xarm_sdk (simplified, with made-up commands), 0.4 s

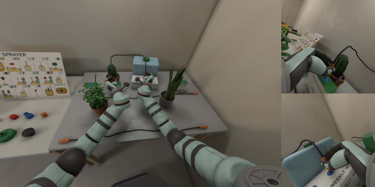R 736 -244 115, 97 8 -21, 13 -96 23, 9, tips 13 26 105, 21 48 106, 6 48 106. L 697 -12 136, 92 -33 -20, -37 -91 -19, 8, tips 14 -29 104, 20 -50 106, 4 -49 105. Base. Head -16 34. Camera 200 -26 516, 65 -23 -73, -27 -96 6
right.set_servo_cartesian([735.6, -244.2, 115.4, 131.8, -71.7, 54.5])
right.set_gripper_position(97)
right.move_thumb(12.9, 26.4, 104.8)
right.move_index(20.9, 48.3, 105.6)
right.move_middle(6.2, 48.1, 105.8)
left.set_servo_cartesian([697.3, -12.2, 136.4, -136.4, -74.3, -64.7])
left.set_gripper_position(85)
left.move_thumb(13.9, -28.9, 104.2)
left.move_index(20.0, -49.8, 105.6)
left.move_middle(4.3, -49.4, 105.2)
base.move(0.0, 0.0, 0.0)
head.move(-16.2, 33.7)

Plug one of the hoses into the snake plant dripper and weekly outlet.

right.set_servo_cartesian([737.7, -246.3, 107.9, 131.7, -71.8, 54.6])
right.set_gripper_position(0)
right.move_thumb(14.8, 45.3, 98.5)
right.move_index(18.8, 39.9, 102.6)
right.move_middle(5.0, 38.7, 101.5)
left.set_servo_cartesian([700.7, -10.2, 129.5, -136.3, -74.3, -64.8])
left.set_gripper_position(0)
left.move_thumb(15.5, -50.5, 95.5)
left.move_index(18.2, -38.9, 101.3)
left.move_middle(4.5, -39.1, 100.3)
base.move(0.1, 0.1, 0.0)
